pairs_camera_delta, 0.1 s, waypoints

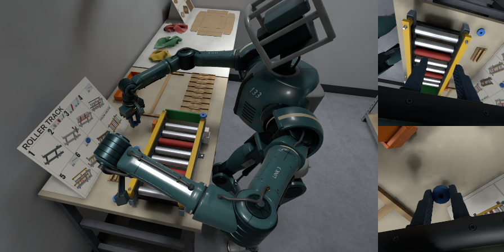R -257 -15 1144, -1 70 71, -60 57 -56, 28. L -140 142 684, 8 43 90, -98 -14 16, 45. Base. Camera 843, 0 -71 -70

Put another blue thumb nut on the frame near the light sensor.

R: position x=+20 y=-18 z=-12 rotation rx=-0.1 ry=+1.4 rz=+0.9 grip=-11 | L: position x=+0 y=+0 z=+0 rotation rx=-0.5 ry=+0.1 rz=+0.2 | base forward=+0 left=+0 turn_left=+0.0
